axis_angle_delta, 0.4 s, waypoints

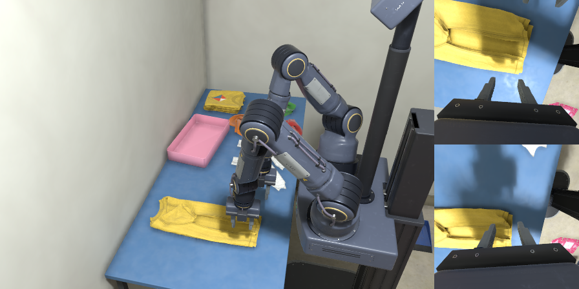R 323 -21 112, 3 6 -100, -99 -12 -4, 47. L 352 145 119, 5 -8 -100, -99 -12 -4, 49. Base. Camera 163 1032 1159, 23 -76 -60, -96 -27 -3

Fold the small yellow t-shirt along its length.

right position: -0.4 1.4 -3.5; rotation: 0.15 -0.23 -0.96 6.9
left position: -3.5 -0.5 -4.5; rotation: -0.06 -0.17 -0.98 7.1
base: 0.0 0.0 0.0
